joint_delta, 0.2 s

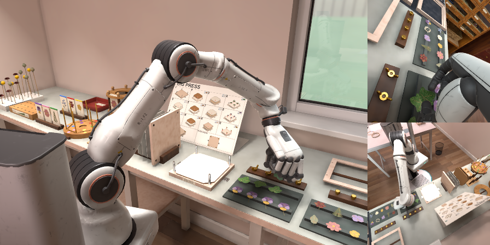R joints 39 38 83 -57 83 80, 471 -463 68, -2 16 -99, -64 -76 -11, 14, tips 24 40 154, 25 90 157, 9 62 99, -14 58 88, -30 56 80. Torso joints 477. Base. Camera -460 -382 664, 88 25 -39, 27 -96 -2

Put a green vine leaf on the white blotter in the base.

R494414609579320360498t500502500i500498499m500500500r500500500l501500500
